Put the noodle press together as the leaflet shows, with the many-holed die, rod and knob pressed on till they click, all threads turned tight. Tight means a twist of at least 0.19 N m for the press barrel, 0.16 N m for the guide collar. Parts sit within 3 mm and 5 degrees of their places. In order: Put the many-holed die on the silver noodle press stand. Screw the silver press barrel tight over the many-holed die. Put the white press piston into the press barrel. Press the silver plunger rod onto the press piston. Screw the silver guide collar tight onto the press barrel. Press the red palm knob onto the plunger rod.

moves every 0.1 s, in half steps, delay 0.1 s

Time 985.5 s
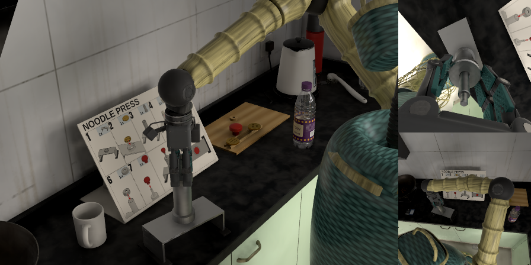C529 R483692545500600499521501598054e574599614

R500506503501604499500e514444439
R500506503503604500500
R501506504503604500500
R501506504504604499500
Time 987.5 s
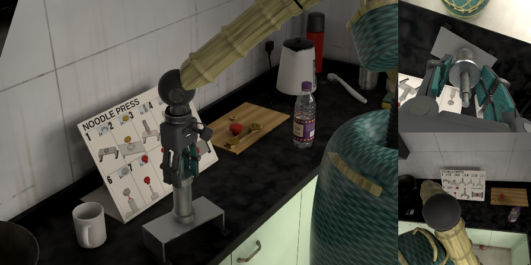C529 R483693544499600499424499435054e582567547

R504506504501588499500e497502500
R503506506501570499500e496502499
R503506506501546499500e496502501
R503506506501534499500e496502496
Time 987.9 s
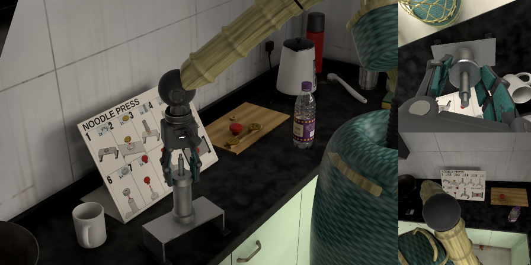C529 R483693544499600499402499481053e582567548

R503506506501530499500e494500489
R503506506501530499500e494502494
R503506506501532499500e496502501
R503506506501536499500e496504507
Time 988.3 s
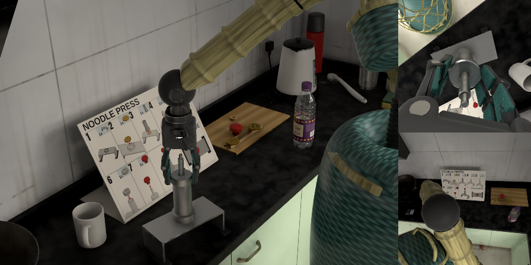C529 R483693544499600499400499504053e582567547

R501506504501556499500e496502501
R501506504501576499500e496502490
R501506504501570499500e496502493
R501506504501548499500e496502501
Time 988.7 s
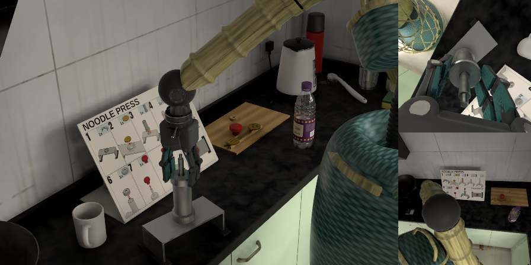C529 R483693544499600500413500549053e582567547

R503506506501534499500e496502507
R503506506501532499500e496502501
R501506504501532499500
R501506504501530499500e496502493
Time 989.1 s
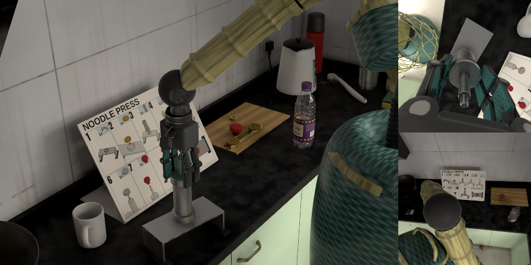C529 R483693544499600500428500569053e582567547

R501506504501532499500e496502510
R503506506501544499500e496502513
R501506504501554499500e496502490
R501506504500548500500e496502484
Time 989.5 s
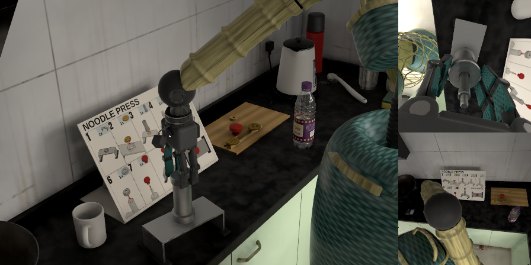C529 R483693544500600500454500589054e582567548

R501506504500536500500e496502499
R503506506501522499500
hold
hold
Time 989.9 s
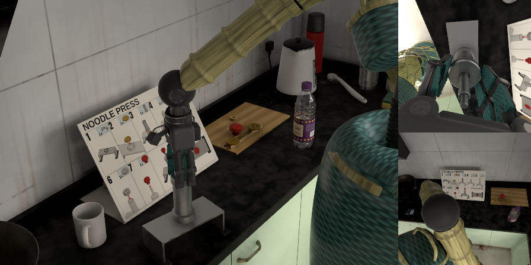C529 R483693544500600500470500595053e582567547

R501500501500500500500
hold
hold
hold
R500498500
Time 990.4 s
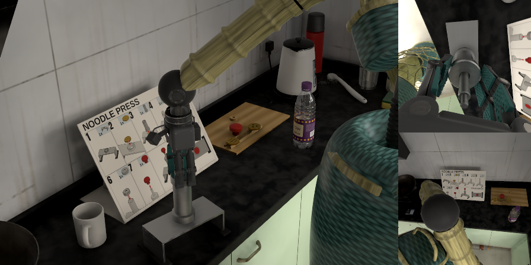C529 R483693544500600500470500595053e582567547

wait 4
R501504501500500500511
R501506504501492499500
R501504504500456497500
R500502500499420499500e500510586
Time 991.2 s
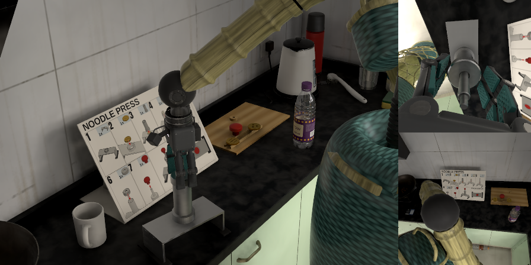C529 R483694545500600501463499593065e581567550

R501500501500404500500
R501500501500402500500e499522599
R500500497499400499500
R499500499499398499500e492534600
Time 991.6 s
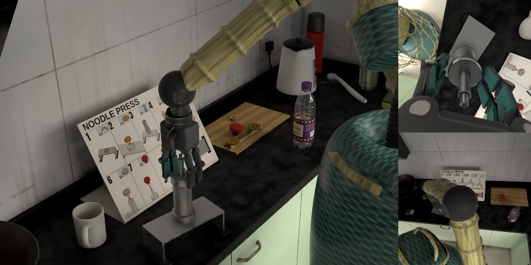C529 R483694545500600501410500545065e581572572

R500500500499400499500
R501500499499402499500e490542588
R499500499500402500500e489548586
R499500501500400500500
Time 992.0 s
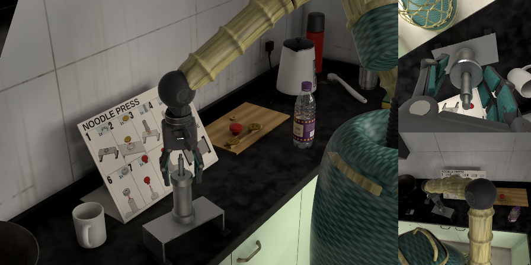C529 R483694545500600500405500469065e579581592

R500500500499400499500e485552576
R500500497499402499500e483556575
R500502497500402500500
R501500499500400500500e485558559
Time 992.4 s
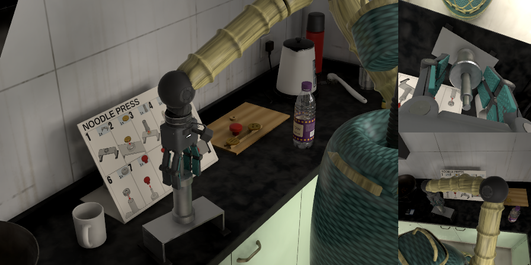C529 R483693545500600500453500412065e576592608

R500500497499400499500
R499500501499402499500e482560554
R500500500500400500500e482560548
R500500497500400500500e482558542
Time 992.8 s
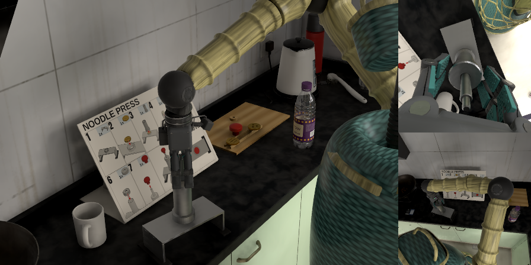C529 R483693545500600500528500404065e572606620

R500500497500400500500e483558537
R500500500500400500500e483556534
R500500500500400500500e483556531
R501500499499402499500
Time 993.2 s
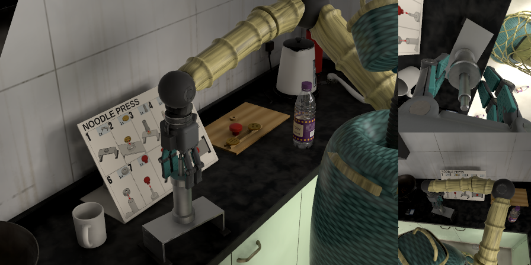C529 R483693545500600500587500450065e569619628

R500502497500422497500e487542518
R499500499500444500460
R500500500500470500460
R500500500500498500460
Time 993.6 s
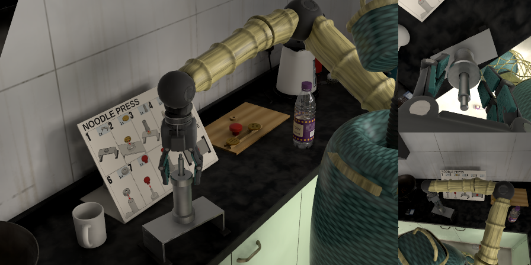C529 R483693545500600500600500501054e567625630

R501500499500542500490e503482492
R501502499500582500490e510460482
R501502499501598499490e514448475
R501502499503600500500e516446471
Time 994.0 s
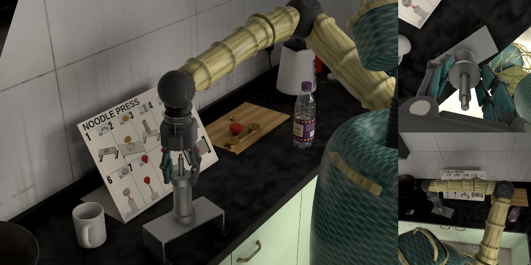C529 R483693545500600500593500462053e569618627

R503502500503598500500
R501502501500602500500e517442463
R501502501501600501500e516444462
R501502501503600500500
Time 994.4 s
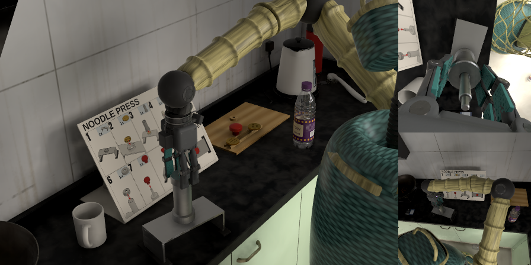C529 R483693545500600500541500409053e572606620

R501502501501600499500e515440449
R501502501503600500500e513444448
R501502501503600500500
R501504501503600500500e514442434
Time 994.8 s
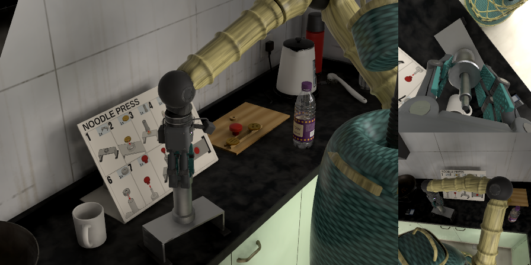C529 R483693545500600499466499406053e576593608

R500504503503600500500
R501504504501598499500e512446424
R501504504501600499500e511448420
R501504504504600499500e510450415
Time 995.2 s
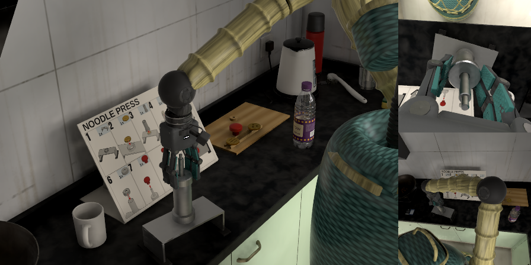C529 R483693544500600499411499455053e579581593

R501504504504600499500
R501504504501600499500e507458404
R501504504501600499500e506464405
R503504506503600497500
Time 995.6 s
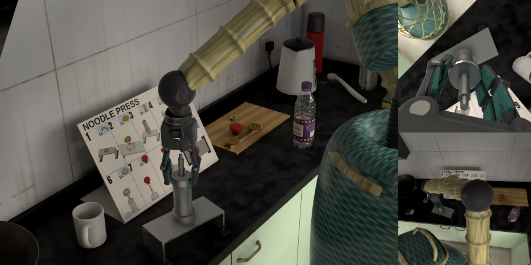C529 R483694544499600499404500529053e581572574

R503504506503600497500e501474398
R503504506504598499500
R503504506501584499500e498486412
R503504506501564499500
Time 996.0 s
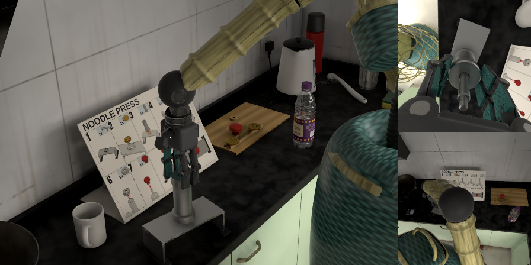C529 R483694544500600499449501586053e581568553

R503504506503534497500
hold
R503504506503502500500
hold
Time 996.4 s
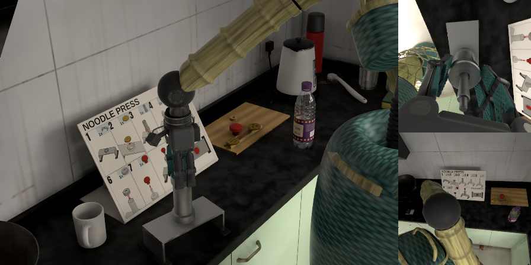C529 R483694544500600499470501595053e581567548

hold
R501504504501500499511
R503504503501492499500e498502507
R501502501503456500500e499506542
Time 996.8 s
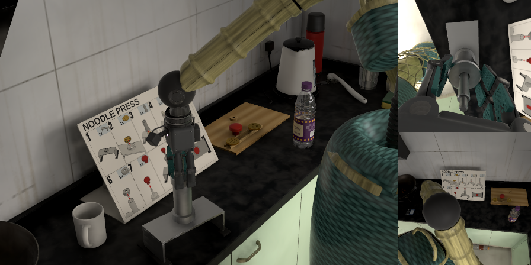C529 R483694545500600499470501595062e581567549

R500500497501418499500
R500500500500402500500e497518595
R500500500500400500500
R500498500499400499500e494528598
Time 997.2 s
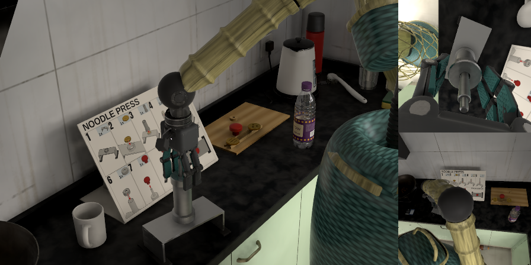C529 R483694545500600500420500560064e581571568

R499500499499400499500e492536600
R499502499499402499500e492540595
R501500499500400500500
R501498499500400500500e489546583
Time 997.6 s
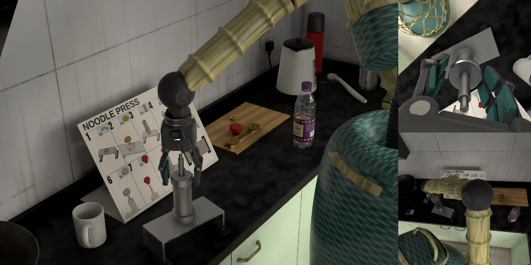C529 R483694545500600500401500488064e579579588

R499500499499402499500
R497502500499402499500e485554576
R499500499500400500500e485556573
R501500499500400500500
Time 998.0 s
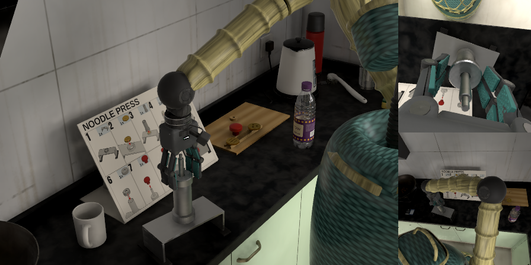C529 R483694545500600500437500422064e576591605

R501500499499402499500e485558559
R500500497499402499500e482562556
R500500500500400500500e482560551
R500500500500400500500
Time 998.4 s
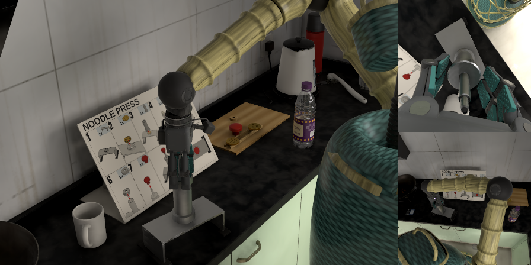C529 R483694545500600500509500400064e573604618

R501500499500400500500e482558539
R499500499500400500500e481560538
R500502500500400500500e483558534
R500500500500400500500e483556528
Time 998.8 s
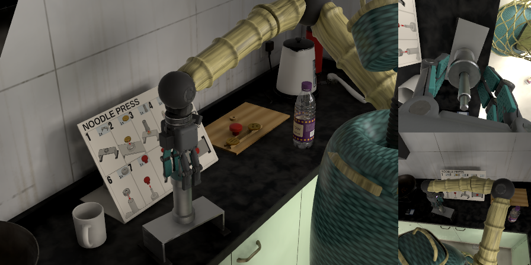C529 R483694545500600500576500435064e569616626

R500500497501404499500e483552525
R500500500501424499500
R500502500499444499460
R501500499500470500460e496518507
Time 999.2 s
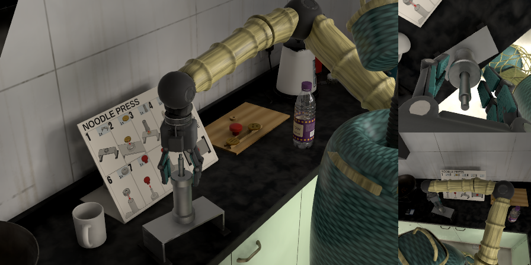C529 R483694545500600500600500494064e566625630

R499500499500498500460
R501500499500542500490
R501500499500582500490e513458482
R501502499500598500490
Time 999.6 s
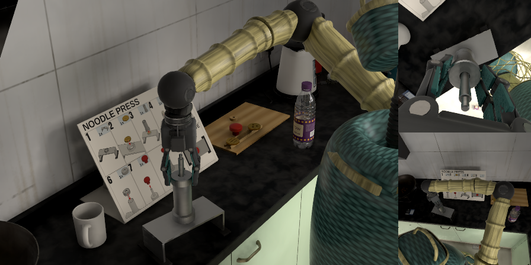C529 R483694545500600500598500481053e567622629

R501502499500600500500e515446472
R501502499501602499500e513446468
R500502500501602499500e515444463
R501502499503600500500e515444461
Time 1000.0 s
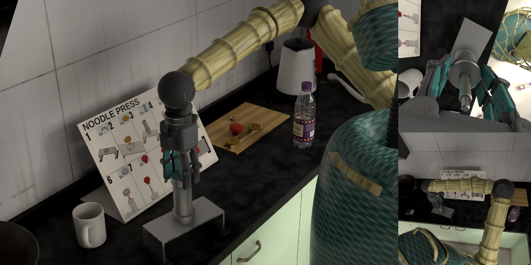C529 R483694545500600500558500418053e571610622

R501502499503600500500
R500502500503602500500e515438449
R500502500503600500500
R500502500503600500500e514440439
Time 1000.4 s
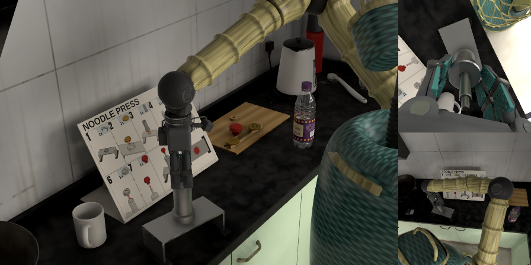C529 R483694545500600500485500401053e574597612

R500502500503602500500
R500502500501602499500e512442429
R500504500503600500500
R501504501503598500500e511448422
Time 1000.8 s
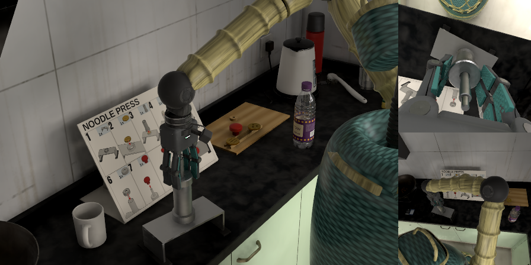C529 R483694545500600499420499439053e578585597

R501504501503600500500
R501504501501600499500e508454411
R501504501501600499500e507460410
R501504501501600499500e506464405
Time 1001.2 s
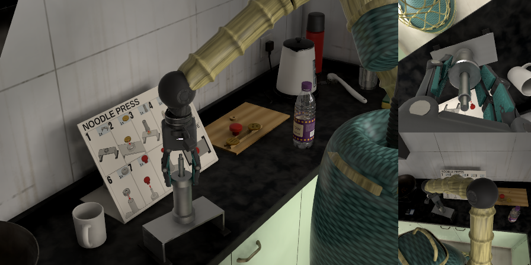C529 R483694544500600499401500511053e580575580

R501504501503600497500e503468400
R501504501503600497500
R501504501501598499500e500478400
R501504501503584500500
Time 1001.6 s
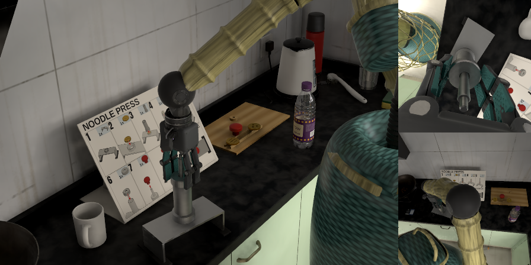C529 R483694544500600499436500577053e581569559

R500504503501562499500e497492436
R500504503501534499500
hold
hold
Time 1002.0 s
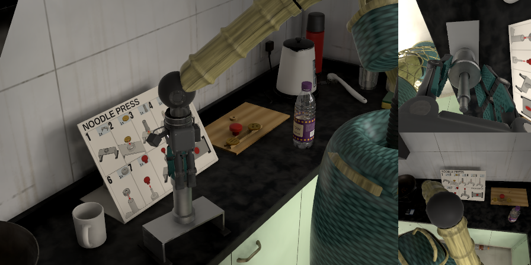C529 R483694544500600499470501596053e581567550

R500500500500500500500
hold
hold
hold
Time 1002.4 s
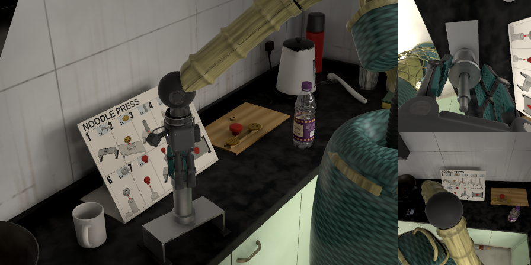C529 R483694544500600499471501596053e581567550

R500500500500500500500
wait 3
R500500500500500500511
R500502500500498500500
R501502501501490499500
R501504501501456499500
R501504501501418499500e499512579
R500500503500402500500
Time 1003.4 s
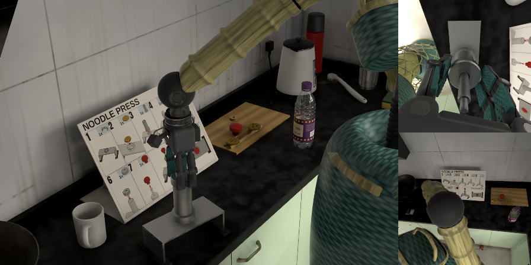C529 R483695544500600500449500586065e581569558

R500498500500400500500e496524599
R500500497500400500500
R499500499499402499500e493536593
R500500500499400499500
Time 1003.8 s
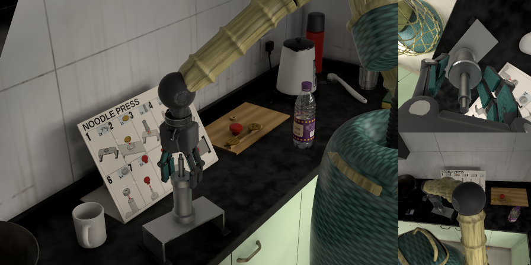C529 R483694544500600500404500526065e580575580

R500500500500400500500e489544589
R500500497500400500500
R499500499499400499500e486552580
R500500500499400499500e485556576
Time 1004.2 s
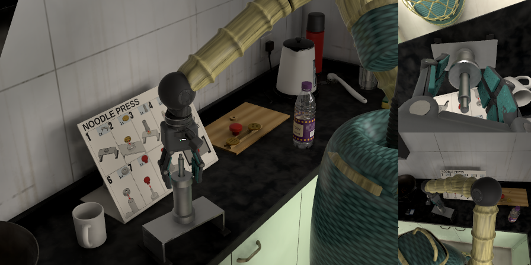C529 R483694544500600500413500451065e577585598

R500500500500402500500e485556571
R501500499500400500500
R500502497499400499500e484558558
R500502497499400499500e481562555
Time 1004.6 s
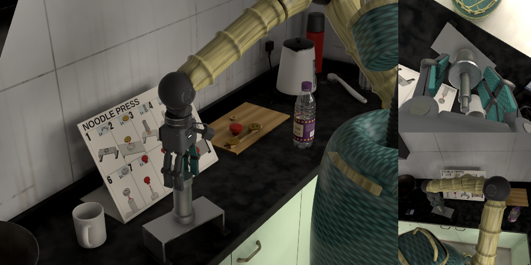C529 R483694545500600500471500404065e574598613

R500500500500402500500e484560549
R500500500500400500500
R501500499500398500500e482558539
R500500500500400500500e481560538
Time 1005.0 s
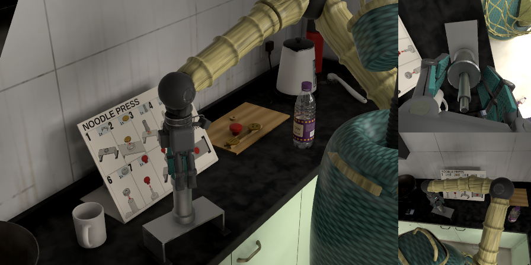C529 R483694544500600500546500411065e570611623

R500500500500400500500e481558532
R500500500501400499500e483554528
R499500499501406499500
R499500499500422500500e487542518
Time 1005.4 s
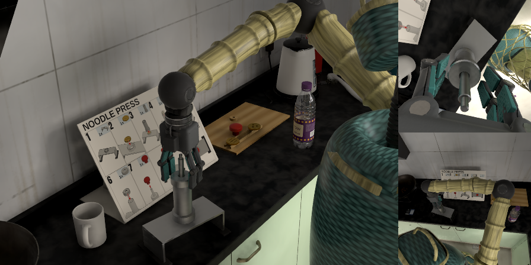C529 R483694545500600500595500468065e567622629

R501500499500444500460
R500500500500470500460
R500500497500498500460
R501500499500544500460e506480492
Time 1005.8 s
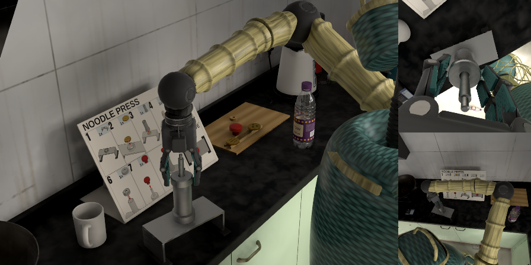C529 R483694545500600500600500502054e566626631

R501502499500586500490
R501502499500602500490e514448475
R501502499500604500490e515450472
R501502499500606500500e515444466
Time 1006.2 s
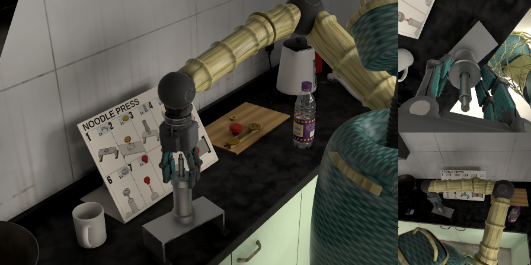C529 R483694545500600500582500443054e569616626

R501502499500606500500e516440462
R501502499500606500500e516440456
R501502499501606499500e515440452
R501502499501606499500e515438449
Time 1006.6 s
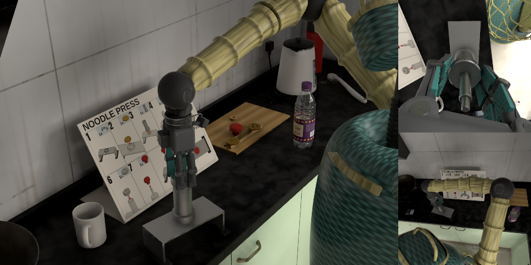C529 R483694545500600500517500401054e573603617

R501502499501606499500e515438444
R501502499503606500500e516438437
R501504499503606500500
R501504499503608500500e514438422
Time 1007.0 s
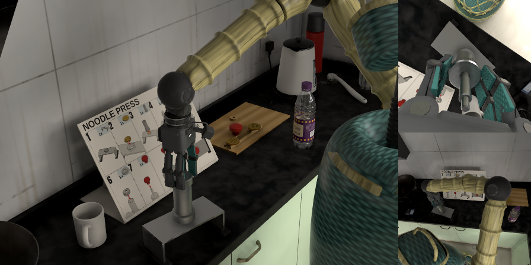C529 R483694545500600500441500420054e576590604

R501504499503606500500
R501504499501606499500e511446417
R501504499501604499500
R501504499501592499500e507460418
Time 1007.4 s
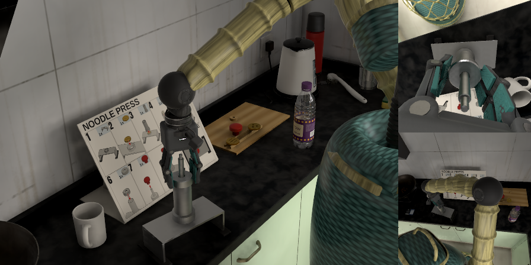C529 R483694545500600499401500487054e579578586

R501504499503578500500
R500504500501560499500e502478442
R500504500501548499500
R500504500501536499500
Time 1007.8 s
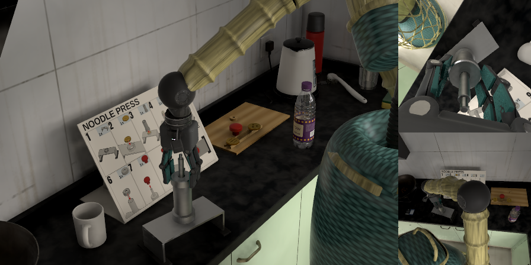C529 R483694544500600500408500540054e580573574

R500504500501526499500
R500504500500514500500
R500504500500506500500
hold
